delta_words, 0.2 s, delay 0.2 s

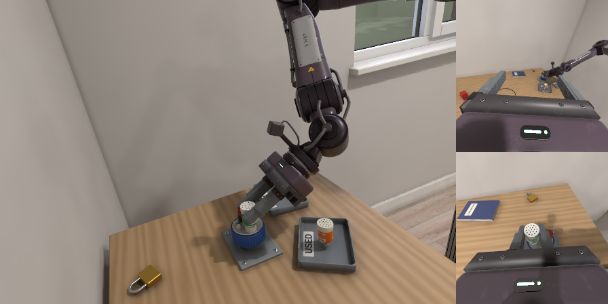R -13 340 459, -81 55 -21, -26 0 97, 29. L 536 45 171, -98 7 20, 19 -8 98, 110. Camera 437, -6 42 91, 99 15 0

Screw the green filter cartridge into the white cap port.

R right 1 tipaway 0 open 18 L right 0 tipaway 0
